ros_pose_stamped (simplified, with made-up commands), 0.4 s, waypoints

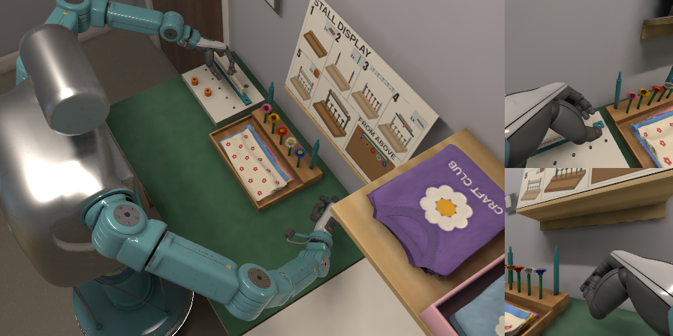R 598 -284 112, 32 77 -56, 88 -2 48, 0, tips 21 44 80, 18 47 124, 6 44 75. L 575 230 168, 0 -57 -82, -100 0 0, 26, tips 15 -26 124, 21 -68 126, 4 -67 125. Base. Camera 63 -723 1399, 28 42 -86, 85 -53 2
right_pose: {position: {x: 0.5978, y: -0.2836, z: 0.1116}, orientation: {x: -0.553, y: -0.687, z: -0.453, w: 0.131}}
right_gripper: {position: 0.0000}
right_thumb: {thumb_x: 0.0211, thumb_y: 0.0438, thumb_z: 0.0804}
right_index: {index_x: 0.0177, index_y: 0.0474, index_z: 0.1244}
right_middle: {middle_x: 0.0057, middle_y: 0.0435, middle_z: 0.0749}
left_pose: {position: {x: 0.5755, y: 0.2298, z: 0.1684}, orientation: {x: 0.675, y: -0.674, z: 0.212, w: 0.214}}
left_gripper: {position: 0.0263}
left_thumb: {thumb_x: 0.0148, thumb_y: -0.0261, thumb_z: 0.1244}
left_index: {index_x: 0.0211, index_y: -0.0676, index_z: 0.1258}
left_middle: {middle_x: 0.0042, middle_y: -0.0672, middle_z: 0.1253}
base: {forward: 0.0000, left: 0.0000, turn_left: 0.000}

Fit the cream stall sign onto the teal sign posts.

right_pose: {position: {x: 0.5980, y: -0.3140, z: 0.1114}, orientation: {x: -0.553, y: -0.687, z: -0.453, w: 0.132}}
right_thumb: {thumb_x: 0.0211, thumb_y: 0.0439, thumb_z: 0.0805}
right_index: {index_x: 0.0177, index_y: 0.0474, index_z: 0.1247}
right_middle: {middle_x: 0.0057, middle_y: 0.0435, middle_z: 0.0748}
left_pose: {position: {x: 0.5755, y: 0.2296, z: 0.1684}, orientation: {x: 0.675, y: -0.674, z: 0.212, w: 0.214}}
left_gripper: {position: 0.0265}
left_thumb: {thumb_x: 0.0149, thumb_y: -0.0252, thumb_z: 0.1244}
base: {forward: 0.0000, left: 0.0274, turn_left: 0.000}
